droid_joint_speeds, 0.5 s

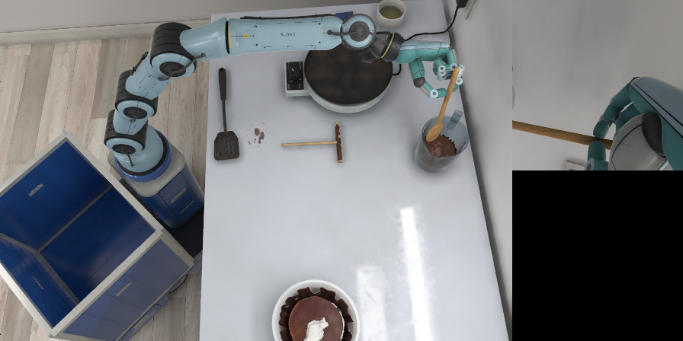R joints 47 26 2 61 -55 24 -14, 793 -740 1204, -24 -90 -38, 95 -30 10, 0, tips 20 42 128, 22 67 131, 8 54 75, -12 51 67, -26 50 61. Camera 111 -906 2212, 22 33 -92, 70 -71 -9

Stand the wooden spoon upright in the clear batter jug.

[-0.10, 0.03, 0.08, 0.19, -0.60, 0.07, 0.52, 1.00, 0.000, 0.000, 0.000, 0.000, 0.000, 0.000, 0.000, 0.000, 0.000, 0.000, 0.000, 0.000, 0.000, 0.000, 0.000]
